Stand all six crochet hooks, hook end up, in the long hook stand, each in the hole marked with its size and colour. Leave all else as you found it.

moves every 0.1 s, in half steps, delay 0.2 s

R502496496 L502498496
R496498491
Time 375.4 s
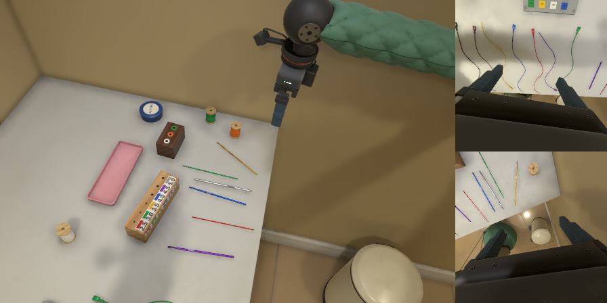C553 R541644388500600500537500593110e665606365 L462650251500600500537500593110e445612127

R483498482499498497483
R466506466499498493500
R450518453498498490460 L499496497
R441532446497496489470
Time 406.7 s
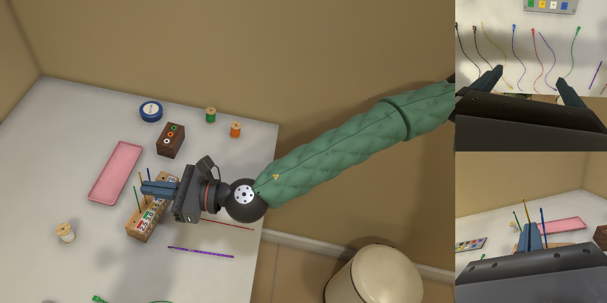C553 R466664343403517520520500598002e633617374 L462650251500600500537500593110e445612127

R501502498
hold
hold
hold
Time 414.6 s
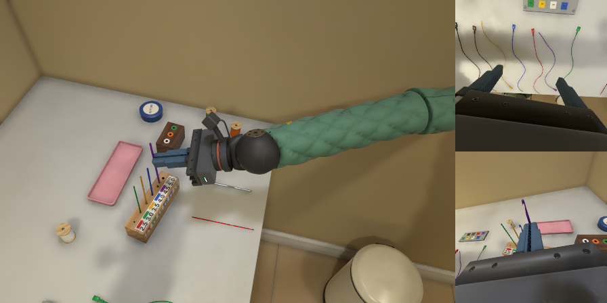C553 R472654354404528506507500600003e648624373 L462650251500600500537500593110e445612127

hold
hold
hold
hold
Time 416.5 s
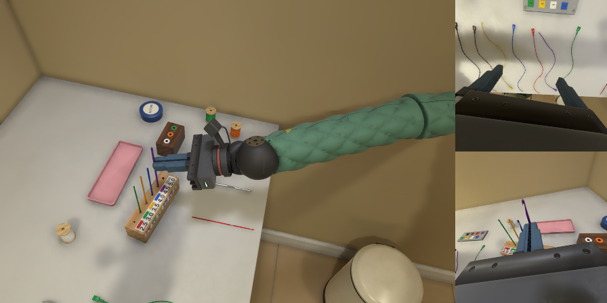C553 R472658354404526506506500600003e648627374 L462650251500600500537500593110e445612127

hold
R503516499
R503534499e485500503
R501538498e480496503
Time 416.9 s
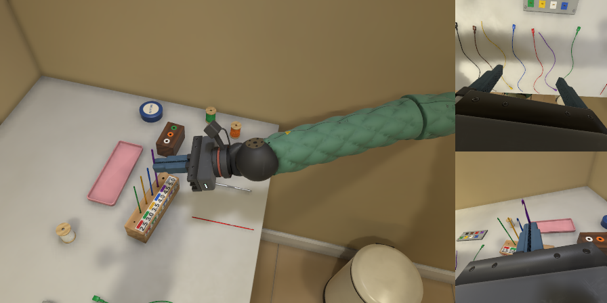C553 R472659354403525506506500600003e648627374 L462650251500600500537500593110e445612127

R501530498500500500510e480494503
R502516496e483494502
R504502497e486494501
hold
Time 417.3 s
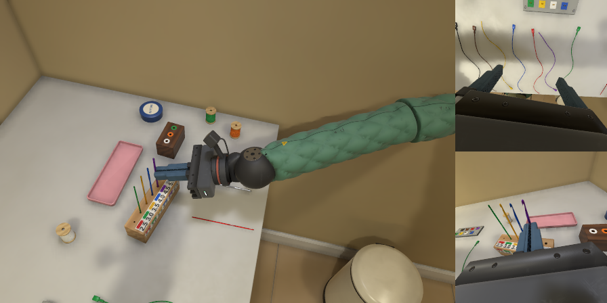C553 R472667354403526506506500600011e647627374 L462650251500600500537500593110e445612127

hold
R501496498
hold
hold
hold
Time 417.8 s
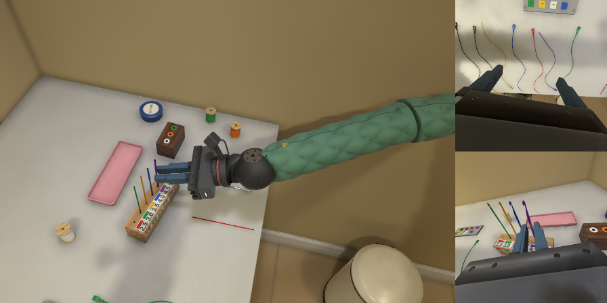C553 R472668354403526506506500600013e646627374 L462650251500600500537500593110e445612127

R513490498506494501500
R522484498512490499500
R523482499513488498500
R522482498512488499500
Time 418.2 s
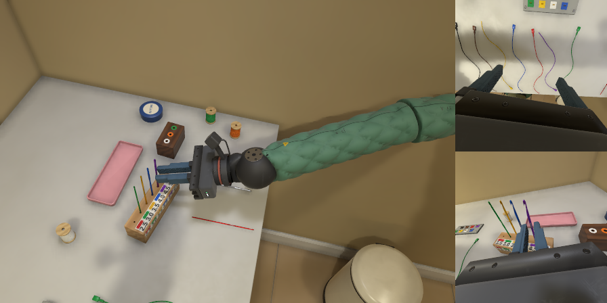C553 R473667354403525504503497600013e647627374 L462651251500600500537500593110e445612127

R521484500512488499500e515494497
R522486501513488498500
R523484499513490498500
R522484498512490499500
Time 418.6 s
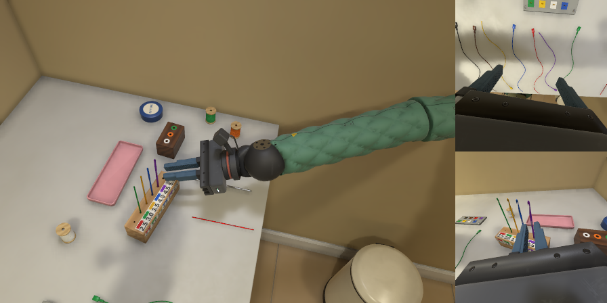C553 R477665354404526498495489599013e653627373 L462651251500600500537500593110e445612127

R522486498510488498500
R521486500511488497500
R522486498513488498500
R524486497514488499500
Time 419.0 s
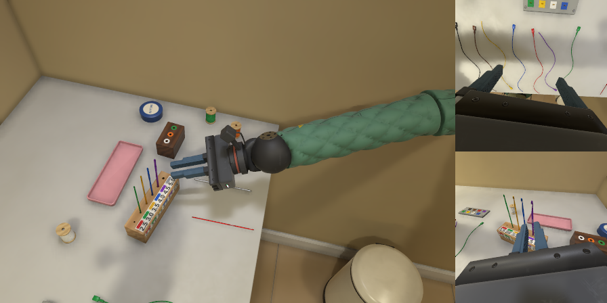C553 R481663354404528492487481597013e656621371 L462650251500600500537500593110e445612127

R534484500519482499500
R543480500524476497500
R546478499527472496500
R546480499528472494503
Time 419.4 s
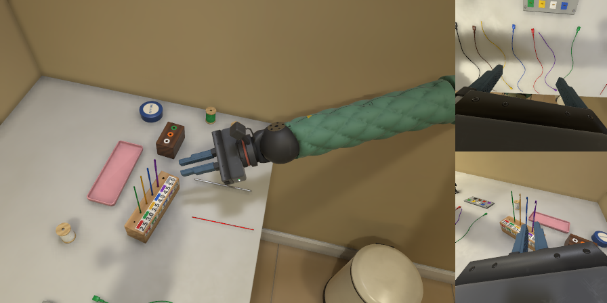C553 R485661354406530486477472593013e659607368 L462651251500600500537500593110e445612127

R543484500528472494500
R541486499527472496504e482424470
R540486501527472496500
R538488500527472496500
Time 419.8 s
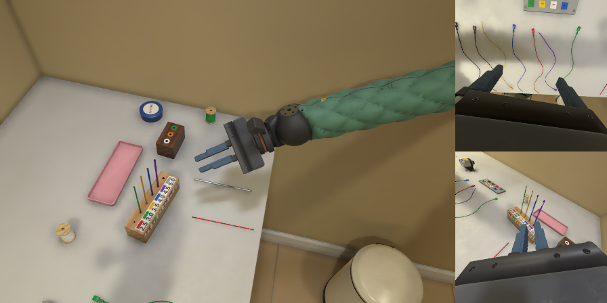C553 R494657354411537475459455580014e660586360 L462650251500600500537500593110e445612127

R537490499527472496500
R537490499529472497503
R535490498529472497500
R534494500527472496500
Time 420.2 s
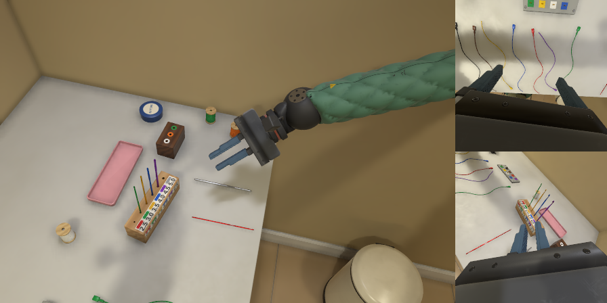C553 R504656355419546464442441556020e659573353 L462650251500600500537500593110e445612127

R531496501527474496500
R531498501527474496500
R531498501530472495500
R529500502528472494503
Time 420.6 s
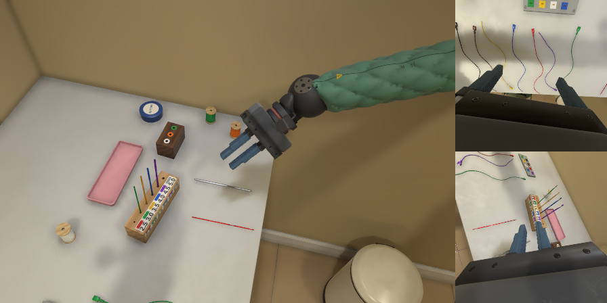C553 R510655355427555459432434531020e658565348 L462650251500600500537500593110e445612127

R525502500527472496500
R523506499527472496505
R522506501527472496500
R520506501529472497500
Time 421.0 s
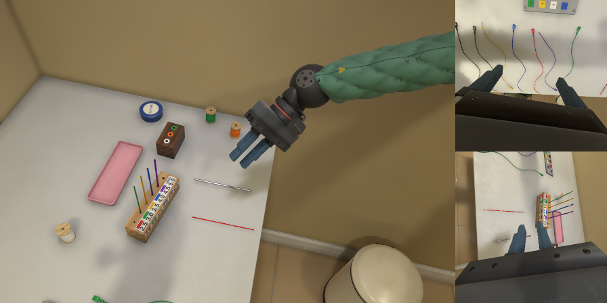C553 R516656356438566458426432503025e656559344 L462650251500600500537500593110e445612127

R517508502529472497500
R517510502527474496500
R514514503527474496500
R511516501527472496500
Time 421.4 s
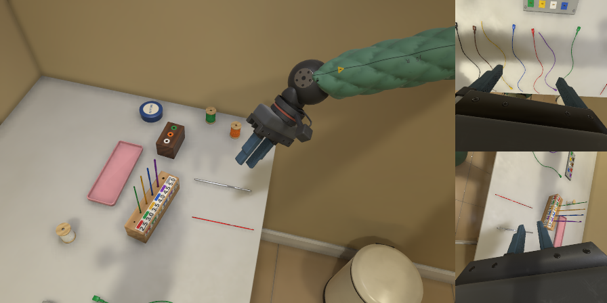C553 R520658357448576461427437474025e653555341 L462650251500600500537500593110e445612127

R508516502527472496500
R507516504530474495500e451480494
R505520503529474497500e449480493
R502520501527472496500e454490501
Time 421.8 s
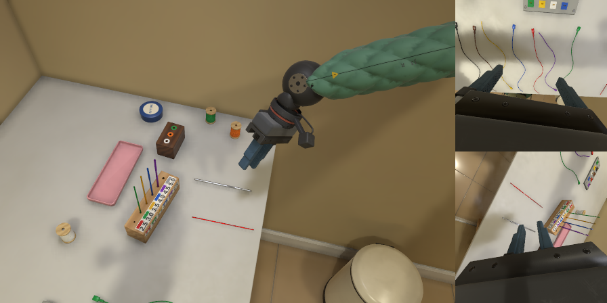C553 R522663358458584467433446449025e649551339 L462650251500600500537500593110e445612127

R499524502527472496500e466510516
R497526505529472497500e465510515
R494528506527474496500e460510515
R491528504527474496500e458512519
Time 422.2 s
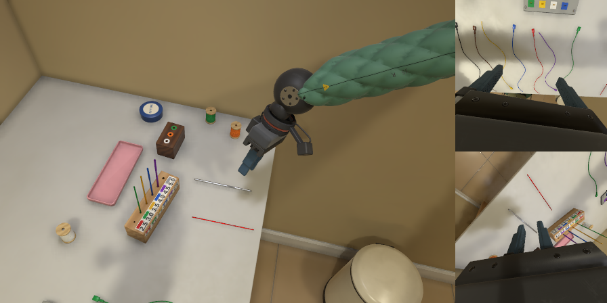C553 R521668359466591477445461426025e643548338 L462650251500600500537500593110e445612127

R488530505527474496500e458516523
R484532505529474497500e457522525
R482536504529474497500e455524526
R482534504526474498500e453522525
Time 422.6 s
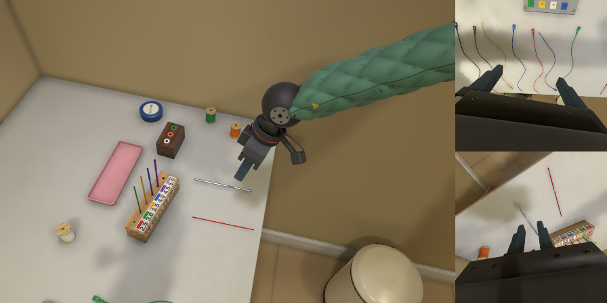C553 R519674361471595488458476412025e637549340 L462650251500600500537500593110e445612127

R484528505522478498500e456522524
R486522504517484498500e462522520
R489514503512488499500
R493506501507494499500
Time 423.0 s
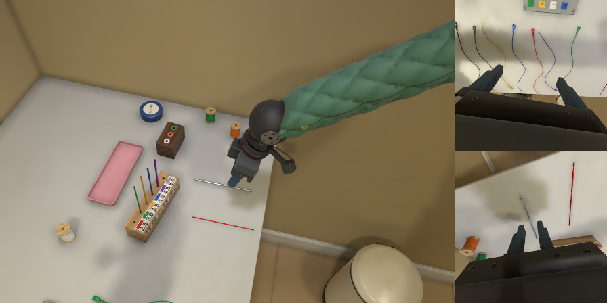C553 R515683362475597502476496403025e630552344 L462651251500600500537500593110e445612128

hold
hold
hold
hold
